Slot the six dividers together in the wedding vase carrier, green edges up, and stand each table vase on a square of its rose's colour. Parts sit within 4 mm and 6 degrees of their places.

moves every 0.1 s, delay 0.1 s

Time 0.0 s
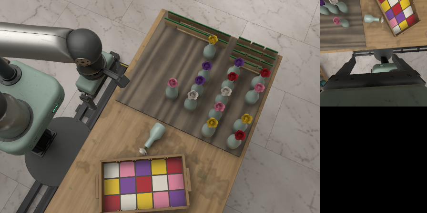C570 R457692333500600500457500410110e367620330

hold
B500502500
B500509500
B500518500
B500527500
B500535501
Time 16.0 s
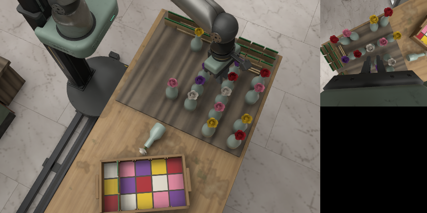C570 R550717355517597483430500429016e467641415

R537512537499492499500
R538514539499492499500
R538516538499492499500
R536519536499492499500e522521513
R535523535500491499500e522523512
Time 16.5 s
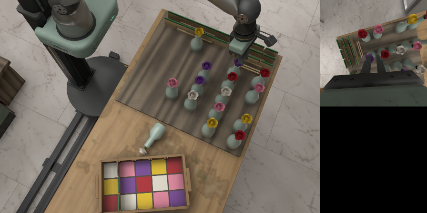C570 R571724376521597485442499418016e477649420

R533528534500492499500
R528535528500493498500
R522540523500494498500
R513535513499496499500
R506527506
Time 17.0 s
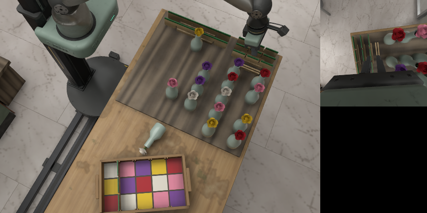C570 R587741392524596488454500411016e489663425

R502515502500499500500
hold
hold
hold
hold
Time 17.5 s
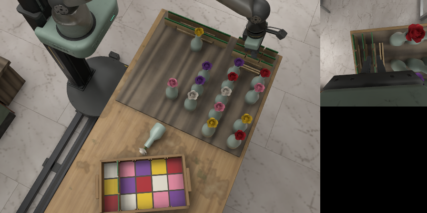C570 R589748394525596487456499410016e491666425

hold
R499500499
hold
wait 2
R500510500
R500520501
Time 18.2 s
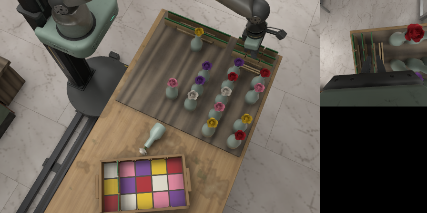C570 R589748394525596487456499410016e491666425

R500522501
R500517500
R500510500
hold
hold
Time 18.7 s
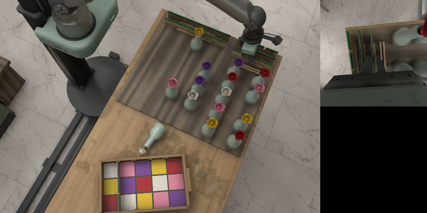C570 R589758394524596487456499410016e493670425

hold
R500500500500499500484
hold
hold
hold
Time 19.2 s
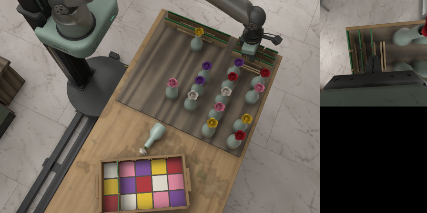C570 R589758394525596488457499410002e493669425

hold
hold
R500487500500501500500
R499472499
R497459497500503500500
R495453493500505500500
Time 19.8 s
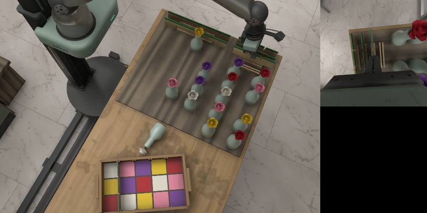C570 R588749394525596487456500410002e492667425

R490450489500506500500
R484452483500507500500
R478457476500507500500
R474462472500508500500
R471467468500509500500
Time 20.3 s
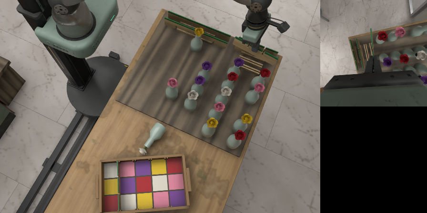C570 R580724384524596484445500417002e483655424

R469472465500509501500
R467478463501509501500
R465482462500509500500
R464485461500508500500
R464487461500508500500
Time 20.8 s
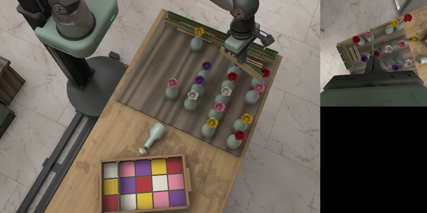C570 R562710364521596481431500427002e472644419

R464490460500509500500
R463492460500509500500
R463496459500509501500
R463498459500509501500
R463501460500509500500
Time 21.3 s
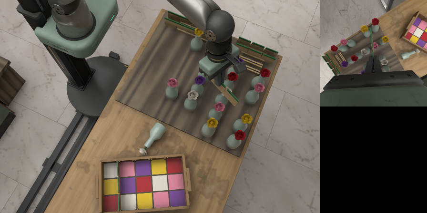C570 R541706342517596478420500440002e463639413

R463504460500509500500
R464508460500509500500
R464511460500509500500e497503487
R464513460499509500500
R465516461499509500500
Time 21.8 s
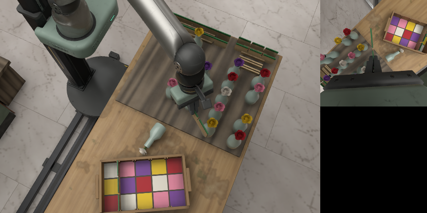C570 R520710320513596475411500455002e458638406

R465520462500509500500
R465522463500508500500
R467522464500508500500
R467523464500509500500
R467524463500509500500
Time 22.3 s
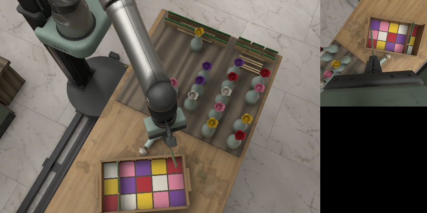C570 R501721300509596474405500470002e457642395

R467525464500508500500
R467526465499508500500
R468526465499508500500
R469529466500508500500
R472531469500507500500
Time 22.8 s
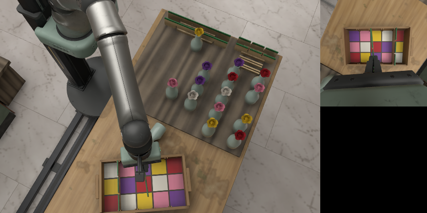C570 R483736280504596473401500486002e456652380

R481529480499505500500
R491523491499503500500
R497512497
R499504499
hold
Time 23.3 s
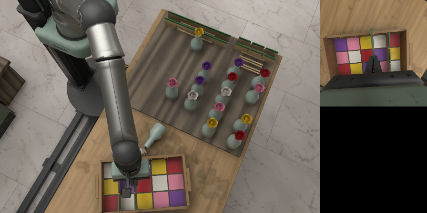C570 R476748272502596472400500493002e455660371

hold
R500502500501500500500
R500504501
R500507501
R500509501
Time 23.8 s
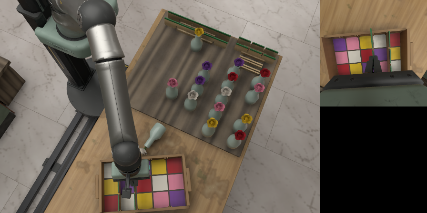C570 R476749272502596473400500493002e455660371

R500513500
R500515500
R500513500
R500511500
R500508500
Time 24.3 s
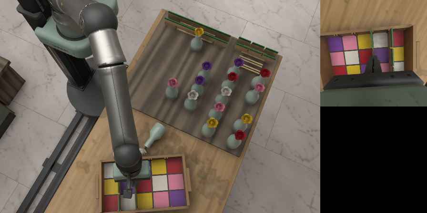C570 R476756272502596473400500493002e456663370

R500505500
hold
hold
R500501500500500500514
hold
hold
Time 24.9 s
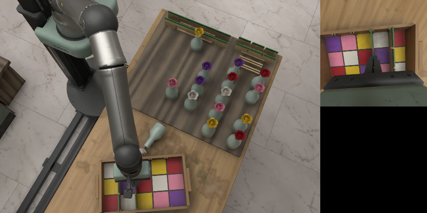C570 R476757273502596473400500492010e457663369

hold
hold
hold
R501487500
R504475503500499500500
R514473516500496500500
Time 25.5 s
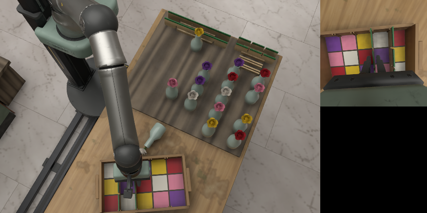C570 R476756272502596472400500493016e456663370

R525478528500493500500
R532481536500491500500
R534483538500491500500
R535484538501491500500e509484529
R535484539501491501500e509486528
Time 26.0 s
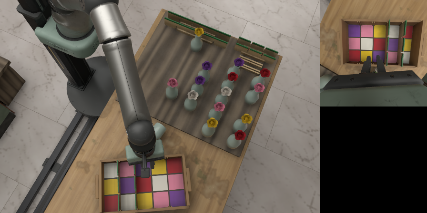C570 R489743287506596472402501480016e458652382

R535484539500491501500
R535484539500491500500
R535485539500491500500
R536486539500491500500
R536487540501491500500
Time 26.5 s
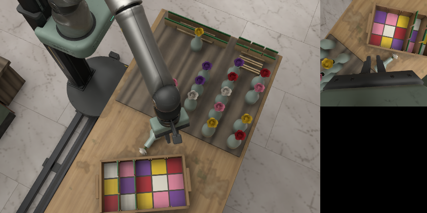C570 R509734309510596474407500463016e461644397

R536488540501491500500
R535489539500491500500
R536490540500491500500
R536492540500491500500
R537494541500491500500
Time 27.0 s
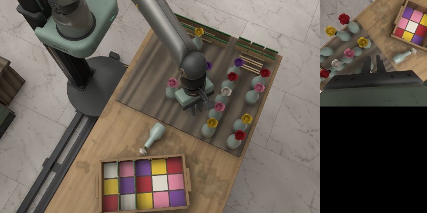C570 R529728331515596476415500447016e463641408

R537496541500491500500
R536497540500491500500
R536498540500491500500
R537498541500491500500
R537501541500491500500
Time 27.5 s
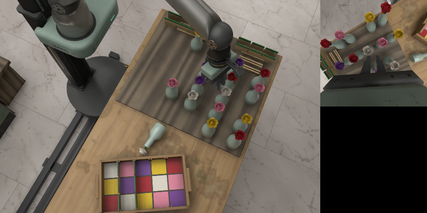C570 R549725353518596479425500434016e468642416

R536503541500491500500
R536503541500491499500
R536504541501491499500
R536507540501491500500
R536510540500490500500
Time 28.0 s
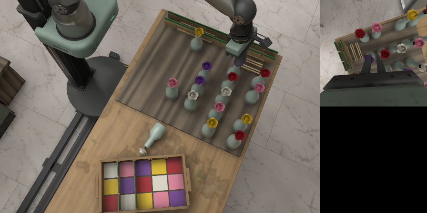C570 R570727376522596483438500422016e477649422

R535515539500491500500
R533520537500491499500
R529529532500492499500
R523535526500493500500
R515534516500495500500e514522507
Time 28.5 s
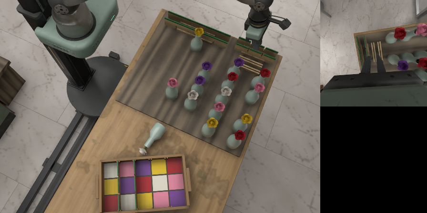C570 R588737396524596487452500412016e488662427

R507527507
R501513502
hold
R500500500
hold
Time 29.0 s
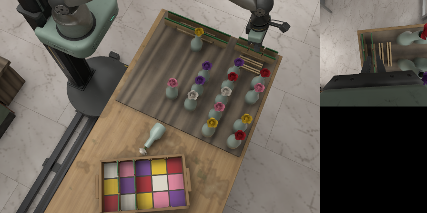C570 R592748401525596488456500410016e493669428

R500502500
R499511500
R499520501500499500500
R500521501
R499517500
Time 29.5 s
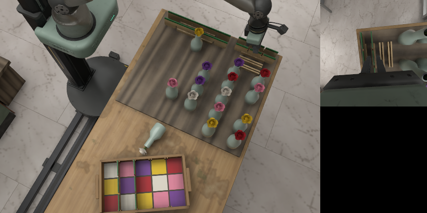C570 R592753401525596488457500410016e494670428

R499510500
R500503500
hold
hold
R500500500500500500484
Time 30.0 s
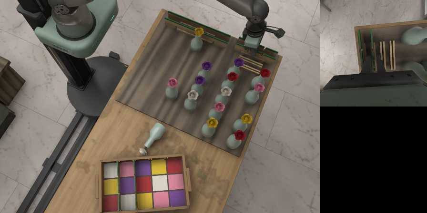C570 R592758401525596488457500410016e494672428

hold
hold
hold
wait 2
R500487500
R500472499500501500500
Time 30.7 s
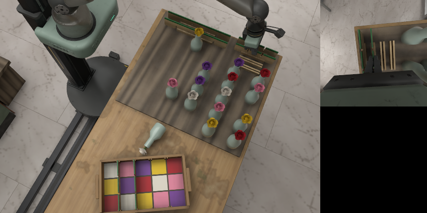C570 R592758401525596488457500410002e494672428

R497459496500503500500
R494453493500505500500
R489451486500507500500
R484454479500508500500
R478461471500509501500
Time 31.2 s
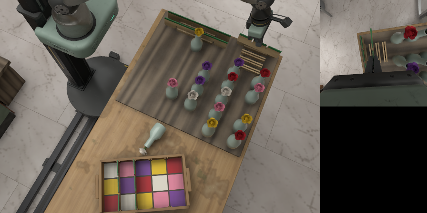C570 R589736398525596486450500413002e489662428

R473468466500510501500
R470476462500510500500
R467482459500509500500
R467488458500509500500
R467493456500510500500
